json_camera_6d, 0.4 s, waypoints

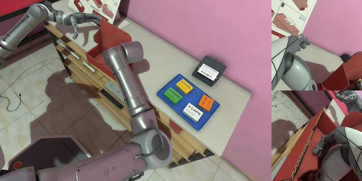R -103 -125 771, 3 35 94, -76 -60 25, 48, tips 13 19 134, 26 83 135, 7 83 135, -11 43 72. L -231 -310 763, 71 71 -1, -63 63 -46, 104, tips 6 39 115, 25 -143 112, 7 -143 112, -12 -143 108. Base. Camera 1372, 9 -53 -84
{"right": {"position": [-0.103, -0.125, 0.771], "rotation": [-0.650, 0.719, -0.247, -0.760, -0.602, 0.247], "gripper": 0.048, "thumb": [0.013, 0.019, 0.134], "index": [0.026, 0.083, 0.135], "middle": [0.007, 0.083, 0.135], "ring": [-0.011, 0.043, 0.072]}, "left": {"position": [-0.231, -0.310, 0.763], "rotation": [0.318, -0.332, -0.888, -0.630, 0.626, -0.460], "gripper": 0.104, "thumb": [0.006, 0.039, 0.115], "index": [0.025, -0.143, 0.112], "middle": [0.007, -0.143, 0.112], "ring": [-0.012, -0.143, 0.108]}, "base": [0.000, 0.000, 0.000]}

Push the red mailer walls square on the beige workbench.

{"right": {"position": [-0.103, -0.119, 0.778], "rotation": [-0.651, 0.715, -0.254, -0.759, -0.607, 0.235], "gripper": 0.046, "thumb": [0.013, 0.020, 0.135], "index": [0.026, 0.083, 0.135], "middle": [0.007, 0.082, 0.136], "ring": [-0.011, 0.043, 0.072]}, "left": {"position": [-0.252, -0.260, 0.784], "rotation": [0.326, -0.373, -0.868, -0.607, 0.622, -0.495], "gripper": 0.104, "thumb": [0.007, 0.025, 0.125], "index": [0.025, -0.127, 0.126], "middle": [0.007, -0.127, 0.126], "ring": [-0.011, -0.127, 0.123]}, "base": [0.000, 0.000, 0.000]}
